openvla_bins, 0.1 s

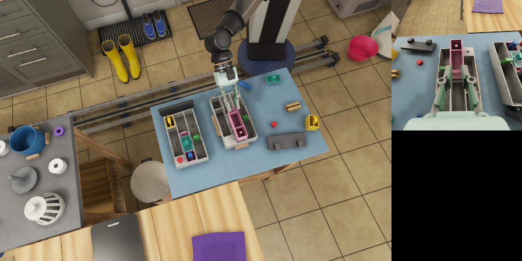R 135 -89 845, 27 92 28, -96 29 -3, 20. Base. Camera 882, -7 -34 -94

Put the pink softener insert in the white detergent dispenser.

128 129 131 128 128 128 0 128 128 128
